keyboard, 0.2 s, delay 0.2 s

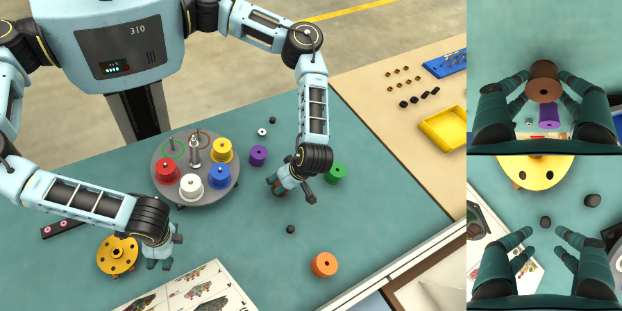R -123 725 170, 0 100 0, 6 0 100, 33, tips 19 -25 131, 19 24 131, -19 24 131, -19 -24 131. L 201 741 373, -9 98 19, -90 0 -44, 43, tips 19 29 131, 19 -30 131, -19 -30 131, -19 30 131. Base. Camera 783, 6 84 53, 100 -7 0

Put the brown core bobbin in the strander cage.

L> r13 x20 thumb 0 -12 -5 index 0 18 -7 middle 0 17 -7 ring 0 -17 -7
